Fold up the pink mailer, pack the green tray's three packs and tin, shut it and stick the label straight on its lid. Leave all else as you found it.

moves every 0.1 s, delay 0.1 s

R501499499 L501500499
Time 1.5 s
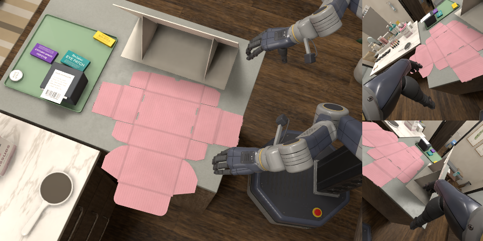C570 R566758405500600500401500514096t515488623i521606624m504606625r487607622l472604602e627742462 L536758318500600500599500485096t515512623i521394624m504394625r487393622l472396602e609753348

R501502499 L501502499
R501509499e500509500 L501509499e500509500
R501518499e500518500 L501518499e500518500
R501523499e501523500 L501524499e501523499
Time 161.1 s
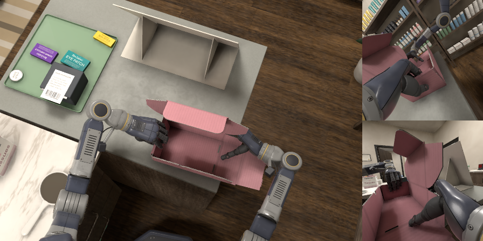C570 R529791343414551503471446579096t520492624i523601625m504607626r487607622l472605602e547775256 L475789341541591489413542524011t515468625i523443628m504441624r487441622l471438610e412772286

hold
L498503501501499503500t504466486i497522491m500502499r500503499l502505499
L499503500503499510500t501488497i499508498m500501500r500501500l501502500
L499504500503499513500t500502500i500499500m500499500r500499500l500499500
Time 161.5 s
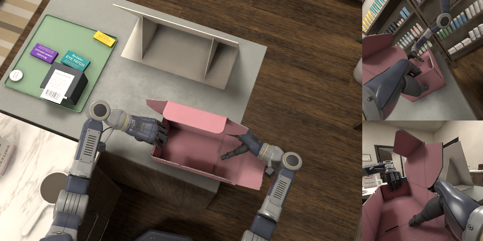C570 R529791343414551503471446579096t520492624i523601625m504607626r487607622l472605602e547775256 L475789341534594491410535525010t515467625i523443628m504440624r487440622l472438610e412771287

L500505500502499513500t500504500i499498500m500498500r500498500l500498500
L500506500503499513500t500505500i499497500m500497500r500497499l500498500
L500505500503500512500t500505500i499496500m500496500r500496500l500495500e498495506
L499503500502500508500t500506499i500487498m500490500r500494499l501494499
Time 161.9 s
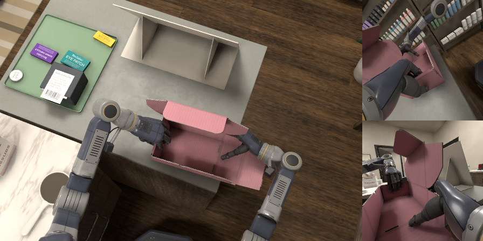C570 R529791343414551503471446579096t520492624i523601625m504607626r487607622l472605602e547775256 L476790341515599496405515526017t515471625i522440628m504437625r487437622l472436611e412769290

Lt500503499i499492496m500493500r500495500
Lt500500499i499493494m500497500r500498500
Li499498498m500503501
Li500501501r500501500
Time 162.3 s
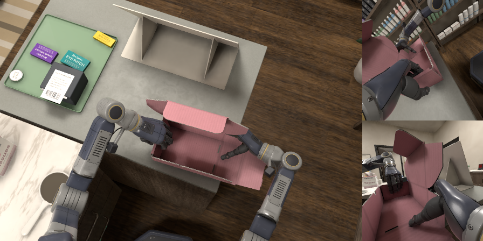C570 R529791343414551503471446579096t520491624i523601625m504607626r487607622l472605602e547775256 L475791341510599497404511526028t515474624i521431624m504431625r487432622l473431610e412769290

Lt500499500
Li500503501
Ll500501500
L500500499
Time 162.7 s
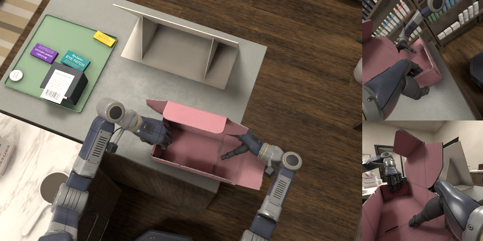C570 R529791343414551503471446579096t520491624i523601625m504607626r487607622l472605602e547775256 L475791341510599497404511526024t515473624i521434626m504433626r487433622l473431610e412769290

hold
hold
hold
Lt500496500i500506500m500505500r500506500l500505500
hold
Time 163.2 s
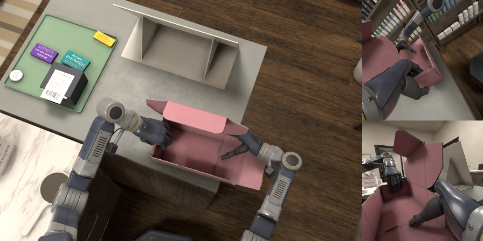C570 R529791343414551503471446579096t520491624i523601625m504607626r487607622l472605602e547775256 L475791341510599497404511526023t515472624i521434626m504434626r487434622l473432610e412769290

L499500500t500496500i500504500m500503500r500503500l500505500
Lt500496500i500500499m500499499r500499499l500506500
Ll500506500
Lt500496500l500501500
